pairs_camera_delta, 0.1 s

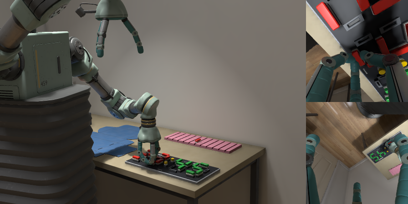R -119 -155 1150, 3 98 21, 35 -20 91, 142, tips 0 -82 147, 71 41 147, -71 41 147. L -11 241 1555, 4 98 20, 66 -18 73, 5, tips 0 14 145, 5 -7 143, -5 -8 142. Base. Camera 590, -3 -98 -21

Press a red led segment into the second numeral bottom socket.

R: position x=+2 y=+1 z=-1 rotation rx=+0.1 ry=+0.0 rz=+0.1 | L: position x=-1 y=+17 z=+2 rotation rx=+0.2 ry=-0.1 rz=+0.6 grip=+38 thumb thumb_x=+0 thumb_y=-35 thumb_z=-27 index index_x=-35 index_y=+25 index_z=-42 middle middle_x=+32 middle_y=+24 middle_z=-38 | base forward=+0 left=+0 turn_left=+0.0
